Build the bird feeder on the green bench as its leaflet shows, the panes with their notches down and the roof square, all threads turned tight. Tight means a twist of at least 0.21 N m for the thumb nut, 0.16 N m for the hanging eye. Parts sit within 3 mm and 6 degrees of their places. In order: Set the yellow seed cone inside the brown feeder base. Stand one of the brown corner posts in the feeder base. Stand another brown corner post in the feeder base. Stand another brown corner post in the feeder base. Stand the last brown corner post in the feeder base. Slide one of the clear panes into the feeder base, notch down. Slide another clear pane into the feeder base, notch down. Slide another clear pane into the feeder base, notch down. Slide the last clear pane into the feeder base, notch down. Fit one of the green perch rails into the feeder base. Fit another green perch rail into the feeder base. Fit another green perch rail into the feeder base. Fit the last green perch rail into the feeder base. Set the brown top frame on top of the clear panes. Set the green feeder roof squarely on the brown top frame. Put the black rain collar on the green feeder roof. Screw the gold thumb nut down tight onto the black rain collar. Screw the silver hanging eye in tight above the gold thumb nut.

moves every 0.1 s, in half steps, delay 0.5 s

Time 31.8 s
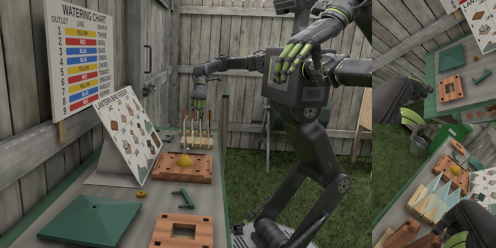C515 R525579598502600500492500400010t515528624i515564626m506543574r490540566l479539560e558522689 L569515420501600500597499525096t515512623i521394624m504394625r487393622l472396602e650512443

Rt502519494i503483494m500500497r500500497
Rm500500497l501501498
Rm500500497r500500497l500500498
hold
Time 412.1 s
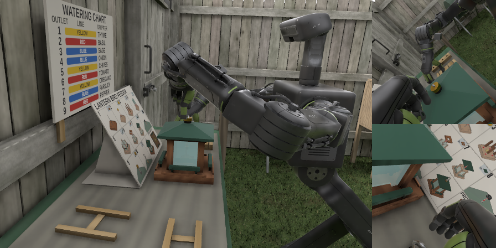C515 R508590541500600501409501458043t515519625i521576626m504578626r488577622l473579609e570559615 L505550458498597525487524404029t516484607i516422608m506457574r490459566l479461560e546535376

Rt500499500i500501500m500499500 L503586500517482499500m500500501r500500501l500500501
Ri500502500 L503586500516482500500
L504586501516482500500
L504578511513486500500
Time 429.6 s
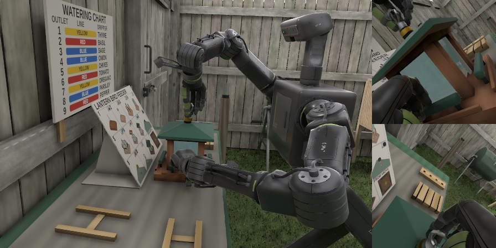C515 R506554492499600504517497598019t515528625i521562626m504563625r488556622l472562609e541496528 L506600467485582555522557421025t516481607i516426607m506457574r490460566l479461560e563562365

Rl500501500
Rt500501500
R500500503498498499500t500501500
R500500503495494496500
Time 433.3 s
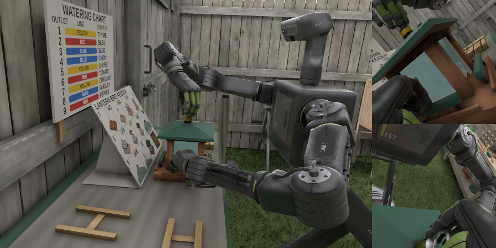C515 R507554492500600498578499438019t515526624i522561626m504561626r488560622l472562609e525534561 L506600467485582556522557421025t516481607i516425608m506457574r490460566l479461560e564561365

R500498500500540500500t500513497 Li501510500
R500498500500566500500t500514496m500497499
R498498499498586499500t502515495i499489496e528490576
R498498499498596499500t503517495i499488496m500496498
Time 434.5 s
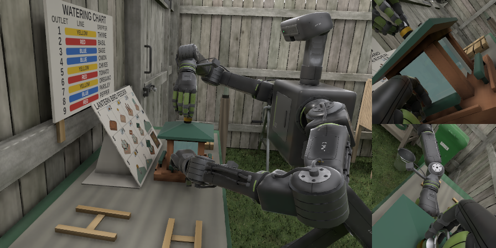C515 R507555492499600500480500402016t514530624i522560626m504562625r488553622l472556609e537525584 L506600467485582556522557421025t516481607i516425607m506457574r490460566l479461560e564562365

R497498500500602497500
R499500502501602498500e498440409
R499500502501600498500
R500500503501600498500
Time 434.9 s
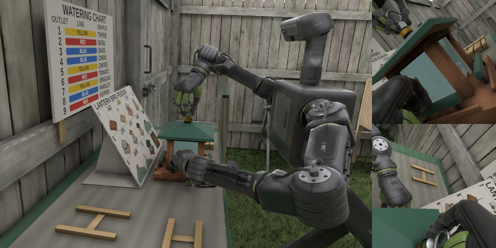C515 R507555492499600500420499440016t514530624i521560626m503562625r488553622l472556609e541511581 L506600467485582556522557421025t516481607i516425607m506457574r490460566l479461560e564562365

R500500503500600500500e497478407
R500502503501602498500e506478406
R502502504500600497500e517472408
R502502504500600497500
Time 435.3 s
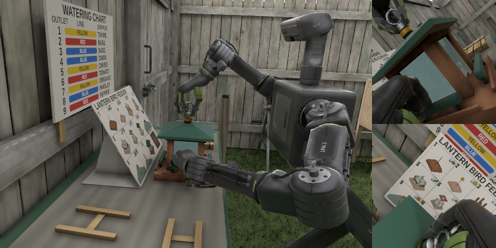C515 R506555492499600501401499511016t514530624i521560626m503562625r488553622l472556609e540499563 L506600467485582556522557421025t516481607i516425607m506457574r490460566l479461560e563561365

R502502504498602499500e483526439
R502502504500590497500e486526452
R503502503500572497500e503504456
R504502501500546500500e511494468
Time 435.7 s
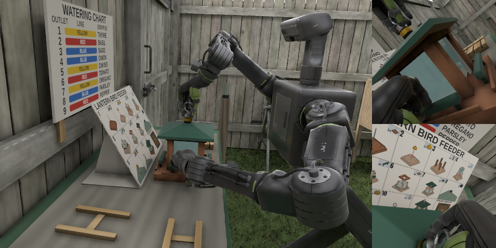C515 R506555492500600502436498576016t515530624i521560626m503562625r488553622l472556609e541494543 L506600467485582556522557421025t516481607i516425607m506457574r490460566l479461560e563562365

R504502501500520500500
hold
hold
Rt501513497i499490497m501497499
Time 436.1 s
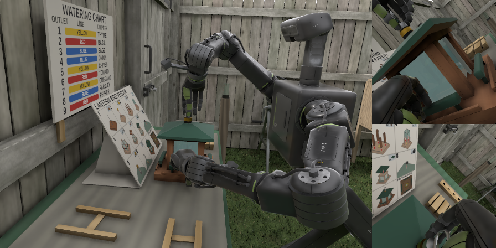C515 R506554492501600501493499600016t515530624i521559626m503561625r488553622l472556609e539497534 L506600467485582556522557421025t516481607i516425607m506457574r490460566l479461560e563562365

Rt500504499i500497499m500499500
Rt500499500i500501500m500501500r500501500l500501500
Rt500497500i500503500m500503500r500504500l500504500
Rt500495500i500505500m500505500r500506500l500506500
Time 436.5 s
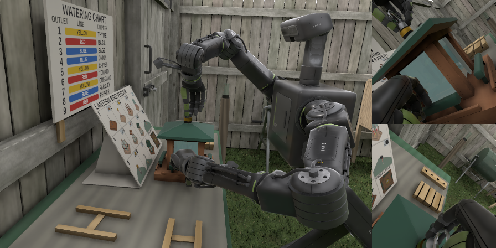C515 R506554493500600502515498599016t516530624i521560626m504561625r488553622l472556609e541496529 L506600467485582556522557421025t516481607i516425607m506457574r490460566l479461560e563562365

Rt499489500i499515499m500511500r500518500l499515501
R499500502t499493500i499514498m500509500
Rt500497500i500507499r500512500l500510500
Rt500501500i500499500l501506499
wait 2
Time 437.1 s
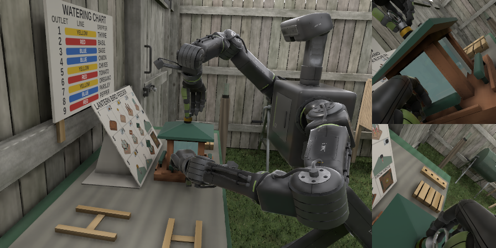C515 R506555492501600502515498599030t516523625i521568626m504568625r488562622l472564609e541496529 L506600467485582556522557421025t516481607i516425607m506457574r490460566l479461560e563562365

hold
R499498502500496500500
R499498502500476500500e494502513
R500498500500454500500e486510532
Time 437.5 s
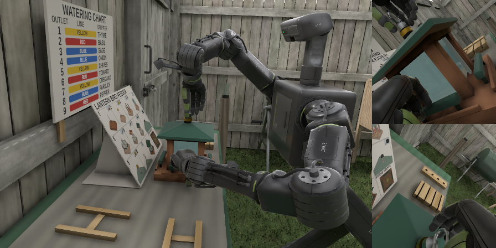C515 R506555492501600502515498599038t515520625i521574625m504573625r488574622l472575609e541496529 L506600467485582556522557421025t516481607i516425607m506457574r490460566l479461560e563562365

R500500500498428499500 Li502511500
R500498500499410502500e520470545
R501498498499402502500e536454551
R503496500500400500500
R502498501500400500500
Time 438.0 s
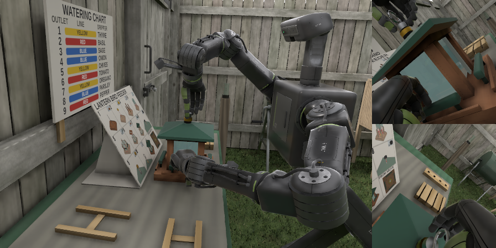C515 R506554492501600502507498600038t515520625i521573625m504573625r488574622l473576609e540497531 L506600467485582556522557421025t516481607i516425608m506457574r490460566l479461560e563562365

R500498500499400502500 Li501511499
R500498500499400502500
R502498501499400502500
R502498501499402502500
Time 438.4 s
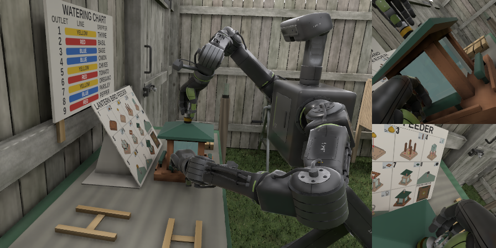C515 R506555492500600502440499580038t515520625i521573625m504573625r488574622l473576609e544491545 L506600467485582556522557421025t516481607i517425608m506457574r490460566l479461560e563562365

R502498501499402502500
R500500503500400500500e500562578
R500500503500402500500
R499498502500402500500
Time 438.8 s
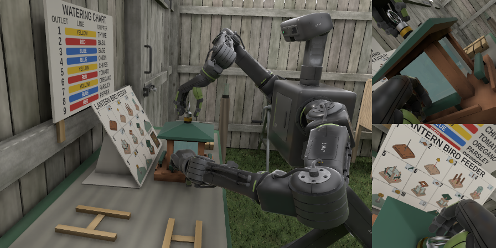C515 R506554492499600502403499525038t515520625i521573625m504573625r488574622l473576609e543494560 L506600467485582556522557421025t516481607i516425607m506457574r490460566l479461560e563562365

R497500503500404500500e474586525
R497502503500406500500
R497502503500406500500
R499500502500402500500 Li501510501
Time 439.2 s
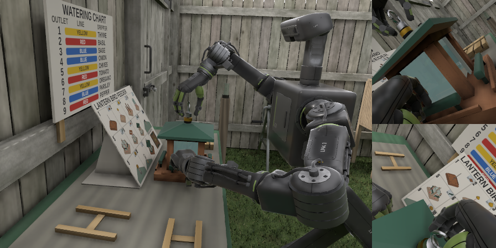C515 R507555492499600501412499452038t515520625i521573625m504573625r488574622l473576609e543506579 L506600467485582555522557421025t516481607i516426607m506457574r490460566l479461560e563562365

R499500502500402500500t500505500i500496500m500497500r500496500l500496500
R500502500500400500500t500506500i500495500m500495500r500494500l500495500
R500502500500400500500t500506500i500495500r500494500l500495500e465514421
R499502502502414501500t500505500i500495500m500495500r500494500l500495500
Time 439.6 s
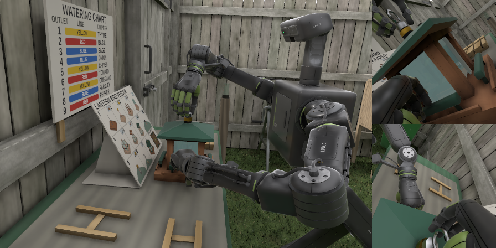C515 R507555492499600500466500406038t515520625i521573625m504573625r488574622l473576609e538523585 L506600467485582555522557421025t516481607i516426607m506457574r490460566l479461560e563562365

R500500503502434501500t500504500i500495500m500495500r500494500l500495500 Li501509501
R502500501502462501500t500505500i500495500m500495500r500494500l500495500
R500500500502486501500t499500500i500495500m500495500r500494500l500495500
Ri500495500m500495500r500494500l500495500 Li501510500
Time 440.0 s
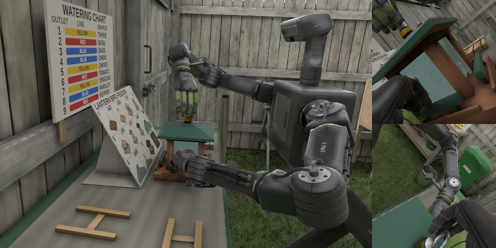C515 R507555492500600498547499412029t515525625i521569625m504569625r488569622l473572609e528533570 L506600467485582555522557421025t516481607i516425607m506457574r490460566l479461560e564562365

Ri500499499m500495500r500494500l500495500
Rt500506499i500498499m500500499r500497500l500495500
Rt501513497i500495498m500500499
Rt501519495i500491498m501498499
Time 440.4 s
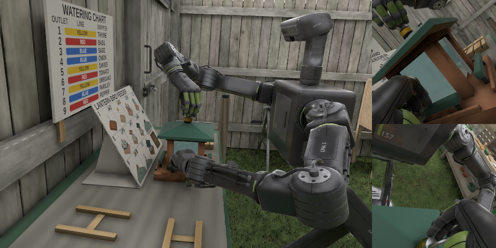C515 R507555492500600498578499438020t516528625i521563626m504563625r488562622l473565609e526533561 L506600467485582556522557421025t516481607i516425608m506457574r490460566l479461560e564562365

R500498503500502500500t501519494i500490497m501496498
R502498501500518500500i499489497m500494498 Li501509500
R503498500500542500500
R501498498498568499500t502515495i499490497e521496565
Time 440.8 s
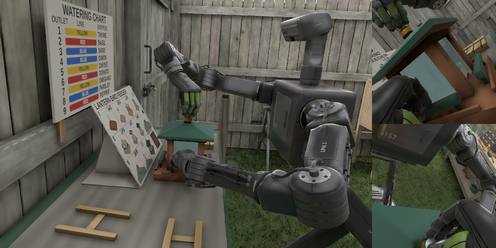C515 R507555492500600499579499438019t515527625i521562625m504561626r488556622l473560609e526533561 L506600467485582556522557421025t516481607i516425608m506457574r490460566l479461560e564562365

R501498498498588499500t502512497i500492498m501496499
R500496500500598500500
R498496499500598500500t502513496e540466567
R498496499498598499500t502515496i499491497m500495498 Li501509501
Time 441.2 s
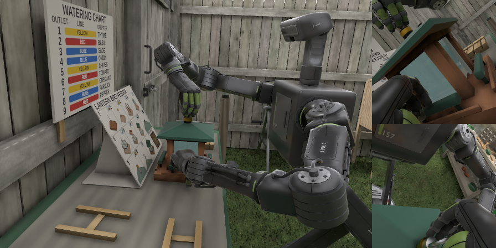C515 R507555492500600499575499434016t515531624i521561626m504562625r488556622l473558609e526533563 L506600467485582556522557421025t516481607i516425607m506457574r490460566l479461560e564562365

R500496500497596500500
R500498497497596500500t502512497i499492497
R500498497498596499500t503514496e525432495
R500498497500596497500t503516495i499491496m500494497
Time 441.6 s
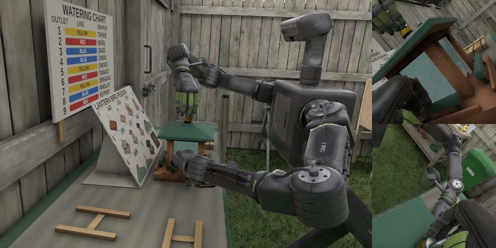C515 R507555492499600500514500401017t515530624i522561626m504562626r488556622l473558609e534529581 L506600467485582555522557421025t516481607i516425607m506457574r490460566l479461560e564562365

R498498499500598497500t503514496i499491497m500495498
R498498499498600499500t503515495m500494497e504430436
R498498499500600500500t503517495i499489497
R498498499501602498500
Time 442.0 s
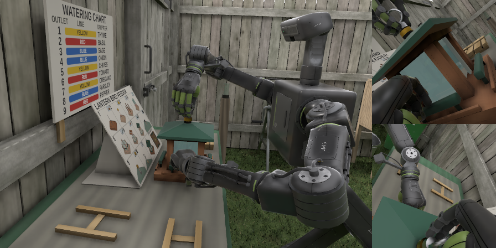C515 R507555492498600500445499416016t515530625i522561626m504562626r488556622l473558609e541517585 L506600467485582555522557421025t516481607i516425607m506457574r490460566l479461560e564562365

R497500500500602497500e497454401
R499500502501602498500
R500500503501602498500
R500500503501602496500e497490407
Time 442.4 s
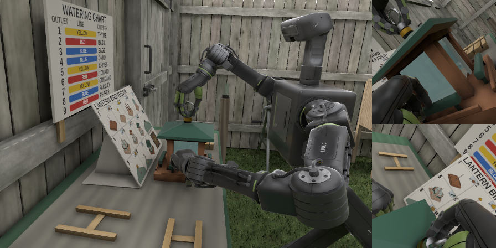C515 R507555492499600500406499466016t515531624i521561625m503562625r488556622l473558609e542506577 L506600467485582555522557421025t516481607i516425607m506457574r490460566l479461560e564562365

R499502504501602496500t503515496i499490497m501494498e509484408 Li501509500
R500502503501602498500t503513496i499491497m501495498e495510422
R502500504500600500500t502515495i499490496m501495498
R500502506500588497500t502517495i499489496m501494498e491520451
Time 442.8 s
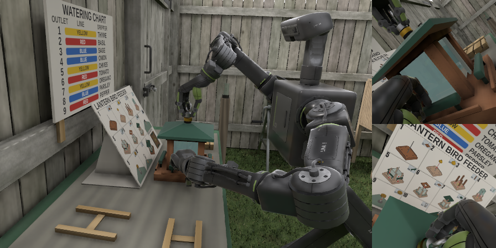C515 R506555492499600501412498548016t515531624i521561626m503562625r488556622l473558609e541495552 L506600467485582556522557421025t516481607i516425608m506457574r490460566l479461560e564562365

R500502503501570498500e506500455
R502500501500544500500
Re505496488
Rt501515496m500495498
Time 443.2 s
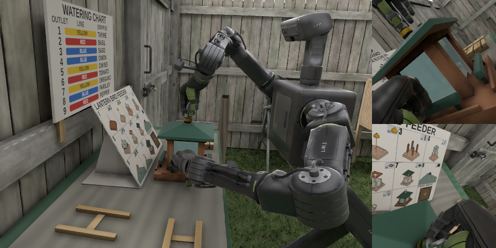C515 R506555492500600502470498595016t517531624i521562626m504562625r488556622l473558609e540497536 L506600467485582556522557421025t516481607i516425607m506457574r490460566l479461560e563562365

R502500501500500500500t501517495
hold
Rt501516495
Rt500508498i499495499m500498499
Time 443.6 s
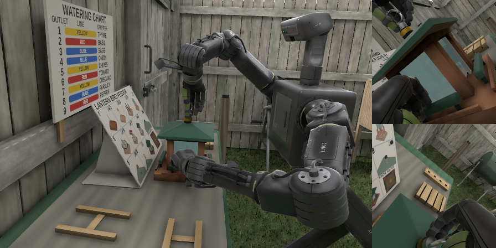C515 R506555492501600501515499599016t517531625i521561625m505561625r488556622l473558609e540497530 L506600467485582556522557421025t516481607i516425607m506457574r490460566l479461560e563561365

Rt500499500i500501500m500501500
Rt500498500i500502500m500502500r500503500l500503500 Li501510501
Rt500496500i500504500m500504500r500505500l500505500
Rt499490500i500511500m500511500r500513500l498516500
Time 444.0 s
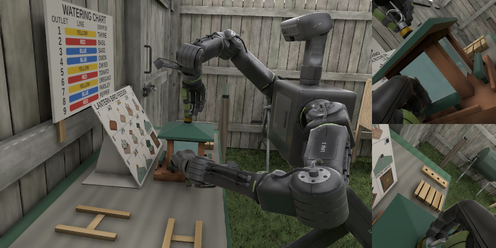C515 R506555492501600501515499599018t517530625i521562626m504562625r488556622l473558609e541496529 L506600467485582556522557421025t516481607i516425607m506457574r490460566l479461560e563562365

Ri500511499m500509500r500510499l499514500
Rt499495499i500506499m500506500r500510499l500510500 Li501510500
Rt499499500i500501500r500507500
hold
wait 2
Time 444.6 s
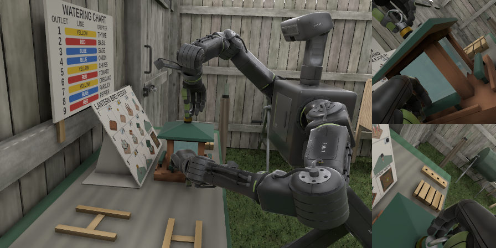C515 R507555492501600501515499599033t516523625i521570626m504570625r488565622l472569609e541496529 L506600467485582556522557421025t516481607i516425608m506457574r490460566l479461560e564562365

hold
R499498502500486500500e496502507
R499498502500462500500e491508524
R500500503500436500500e484512541
R500498500500416500500e506486546
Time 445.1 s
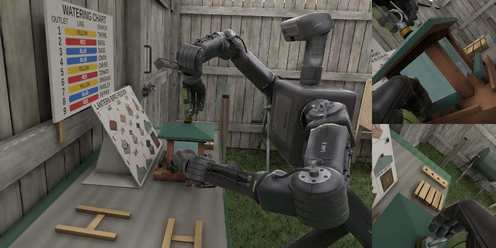C515 R506555492501600501515499599039t515520625i521574626m504573625r488573622l472575609e541496530 L506600467485582556522557421025t516481607i516425608m506457574r490460566l479461560e564562365

R500498497499404502500e534454544
R501498498499400502500
R503496500500400500500
R500498500500400500500
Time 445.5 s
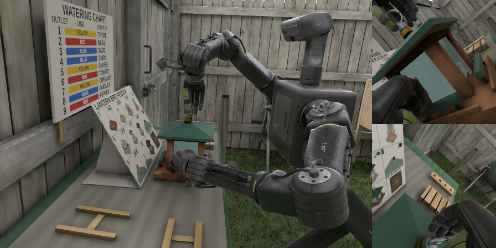C515 R506555492501600502488498599039t515520625i521574626m504573625r488574622l472575609e539498535 L506600467485582556522558421025t516481607i516425608m506457574r490460566l479461560e563562365

R499500502499400502500
R502498501499400502500
R502498501499402502500
R502498501500402500500e501550592 Li501510500
